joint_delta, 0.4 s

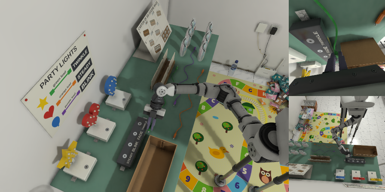R joints 71 77 -82 96 111 -80 -65, 744 -71 87, 6 61 -79, -100 5 -4, 11. Torso joints 573. Base. Camera 630 452 1105, 16 -57 -80, -96 -28 0

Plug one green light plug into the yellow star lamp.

R394604533523422492463489 B500500500
